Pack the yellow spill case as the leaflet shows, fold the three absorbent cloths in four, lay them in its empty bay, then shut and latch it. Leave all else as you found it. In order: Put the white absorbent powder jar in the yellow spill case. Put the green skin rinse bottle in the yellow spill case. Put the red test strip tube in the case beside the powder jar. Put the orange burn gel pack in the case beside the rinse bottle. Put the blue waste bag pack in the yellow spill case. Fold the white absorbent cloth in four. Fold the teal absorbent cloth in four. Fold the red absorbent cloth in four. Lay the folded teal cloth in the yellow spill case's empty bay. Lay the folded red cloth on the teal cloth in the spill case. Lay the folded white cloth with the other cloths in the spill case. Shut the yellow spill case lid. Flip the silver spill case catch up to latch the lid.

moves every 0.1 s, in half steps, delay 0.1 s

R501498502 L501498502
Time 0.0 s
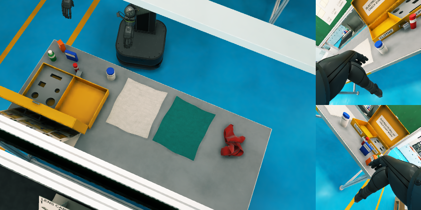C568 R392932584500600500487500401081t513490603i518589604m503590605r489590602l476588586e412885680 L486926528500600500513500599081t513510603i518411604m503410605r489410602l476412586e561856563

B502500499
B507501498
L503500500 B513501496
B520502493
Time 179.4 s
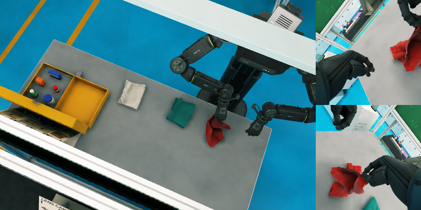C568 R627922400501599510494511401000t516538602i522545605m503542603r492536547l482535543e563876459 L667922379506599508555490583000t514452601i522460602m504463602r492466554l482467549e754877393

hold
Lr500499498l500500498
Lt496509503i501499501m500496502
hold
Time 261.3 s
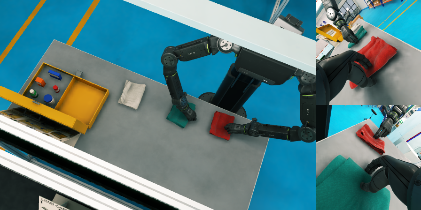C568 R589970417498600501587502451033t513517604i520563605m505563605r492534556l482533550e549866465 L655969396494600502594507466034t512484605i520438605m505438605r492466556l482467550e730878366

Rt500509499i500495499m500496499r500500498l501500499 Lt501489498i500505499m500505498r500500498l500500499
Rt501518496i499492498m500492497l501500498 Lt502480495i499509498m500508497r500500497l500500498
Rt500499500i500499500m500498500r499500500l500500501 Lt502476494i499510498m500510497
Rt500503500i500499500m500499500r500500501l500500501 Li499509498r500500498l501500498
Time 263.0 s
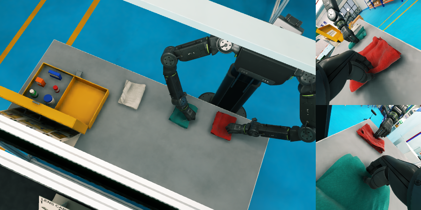C568 R589970417498600501587502451002t514534601i519549604m505549603r492534548l482534544e550866465 L655969396493600503594507467008t513471605i520450605m505451605r492466555l482467550e731878367

Ri499491497m500492497 Lt500496499i499507500m500501500
Lt500493498i499504499m500502499
Rr500501499 Lt501484495i498506497m499506497r500500499l500500499
Lt502476491i498510495m499510495r500500498l500500498
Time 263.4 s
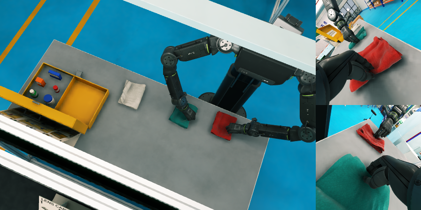C568 R589970417498600501587502451002t514534602i519549604m505549604r492535548l482535543e550866465 L654969396493600503594507467006t513471606i520453607m506452606r492466555l482467550e731878367

Rt501514495i499491497 Lt503471488i497512494m499513494l501500498
Rm500492497 Lr500500498l501500498
Rt501514494i499490497 Lr500500498l501500498
Lr500500498
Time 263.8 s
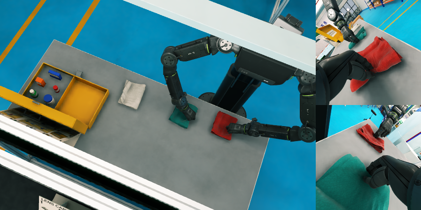C568 R589970417498600501587502451002t514534602i519549605m505549604r492536547l482535543e550866465 L655969396493600503594507467002t514468605i520455606m507453605r492466553l483467548e731878367

Rt501515493m499491496 Lr500500498l500500498
Ri499489496 Lr500500498l500500498
Lr500500498
Lr500500498l500500498
Ll500499498
Lr499499498
R501500502 L503504500
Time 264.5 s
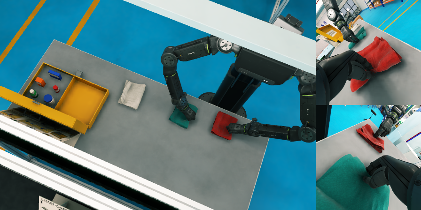C568 R589970417498600501587502451002t514534602i520548605m505548604r492536547l482535543e550866465 L655969396493600503594507466002t514468605i519455606m508453605r492467549l482467544e731878366

R501496502m500491496 L503500500l500499499
R501490502 L503494500r500499499
R501484502 L503488500
R501478502t501516493m499491496 L501480502r500499500l500499500
R500472503 L500474503r500499500
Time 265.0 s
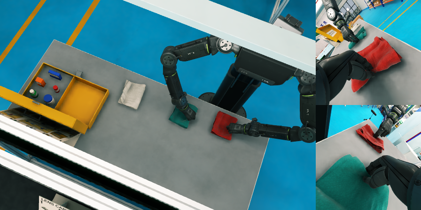C568 R589969417498600501587502451002t514534602i520548605m506548604r492536547l482535543e549865465 L655969396494600503594507466000t515467605i519454606m507455604r492465547l482466543e731877366

R498464504e486470501 L495466504
R495458507m499491496e484464505 L494458505
R491452505e483460508 L491452505
R489448506 L488448507
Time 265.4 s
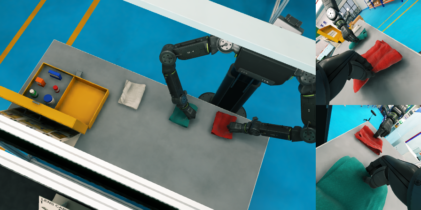C568 R589964417498600501587502451002t514534602i520548605m506548604r492536547l482535543e547861466 L654964396494600502594507466000t515467605i519454606m507456604r492464547l482465543e732875365

R489456506t501517493 L488456507
R494470505 L492470506
hold
Rm499490495
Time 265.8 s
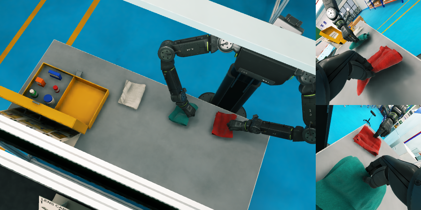C568 R587957418498600501587502451002t515534603i520548605m506548605r492536547l482535543e545855468 L652957397494600503594507467000t515467605i519454606m507456604r492464547l482465543e733873364

hold
Ri497489496
Rm498490495
R501492502 L503492500
R501478502 L502478499
R503454497 L502456496
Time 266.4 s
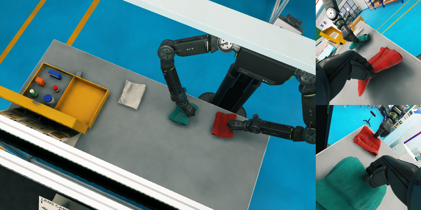C568 R587956418498600501587502451001t514534603i519548605m506547605r492536547l482535543e545855469 L652956397494600503594507466000t515467605i519454606m507456604r492464547l482465543e733872363

R506430495 L501430492
R508412491 L503412487
R511402488 L506404482
R516402485 L514404476
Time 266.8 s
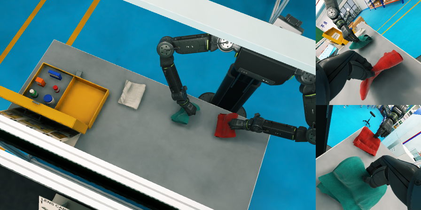C568 R587947417498600501587502451001t514534603i519548605m506547605r492536547l482535543e543849471 L652947396493600502594507467000t515467605i519454606m507456604r492464547l482465543e735867361

R524404478 L523408468500498500500
R533408471500498500500 L536412458499498498500
R542412463e495476484 L547414447
R553414457501496502500 L561418435500496497500
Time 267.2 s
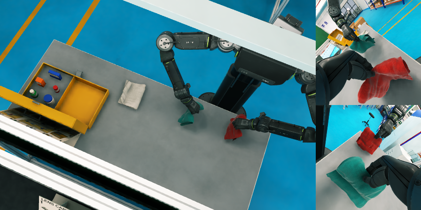C568 R590932414498600501587502451001t514534603i519548605m506547605r492536547l482535543e542843475 L655933391494600502594507467000t515467605i519454606m507456604r492464547l482465543e740856357

R563418451501496502500 L573422425499496496500e565384504
R562428453501496502500 L575432427499494496500e570404520
R554442459501496502500 L565448437e564434528
R540462473 L546464455e549460525
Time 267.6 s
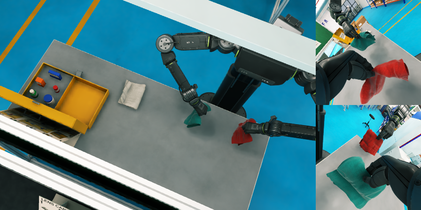C568 R598920407497600501588503453001t514534603i519548605m506547605r492536547l482535543e541841469 L665921380495600501595505469000t515467605i519454606m507456604r492464547l482465543e750839357

R524478486 L527480476
hold
hold
hold
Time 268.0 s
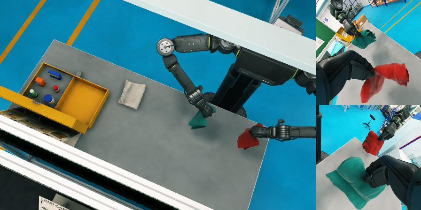C568 R603915403497600502589504454001t514534603i519548605m506547605r492536547l482535543e541841464 L671916374496600501595504470000t515467605i519454606m507456604r492464547l482465543e756834360

hold
hold
hold
hold
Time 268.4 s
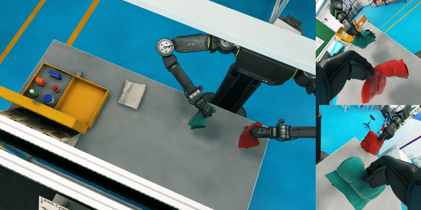C568 R603915403497600502589503454001t514534603i519548605m506547605r492536547l482535543e541841464 L671916374496600501595504470000t515467605i519454606m507456604r492464547l482465543e757834360

hold
hold
hold
hold
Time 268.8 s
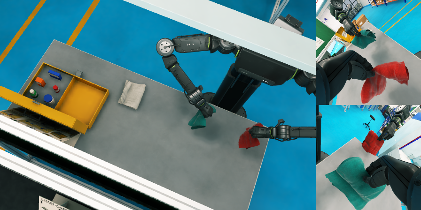C568 R603915403497600502589503454001t514534603i519548605m506547605r492536547l482535543e541841464 L671916374496600501595504470000t515467605i519454606m507456604r492464547l482465543e757834360

hold
hold
hold
hold
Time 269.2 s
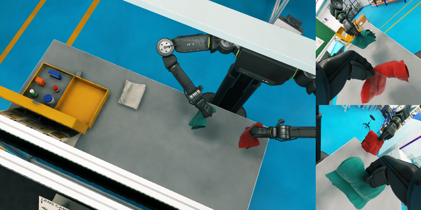C568 R603915403497600502589503454001t514534603i519548605m506547605r492536547l482535543e541841464 L671916374496600501595504470000t515467605i519454606m507456604r492464547l482465543e757834360

hold
hold
hold
hold
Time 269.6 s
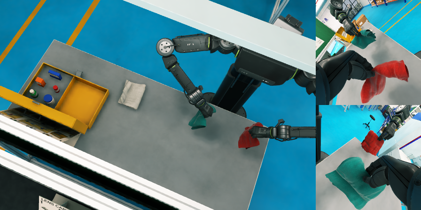C568 R603915403497600502589503454001t514534603i519548605m506547605r492536547l482535543e541841464 L671916374496600501595504470000t515467605i519454606m507456604r492464547l482465543e757834360

hold
hold
hold
hold
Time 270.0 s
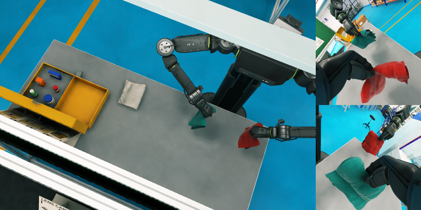C568 R603915403497600502589503454001t514534603i519548605m506547605r492536547l482535543e541841464 L671916374496600501595504470000t515467605i519454606m507456604r492464547l482465543e757834360

hold
hold
hold
hold
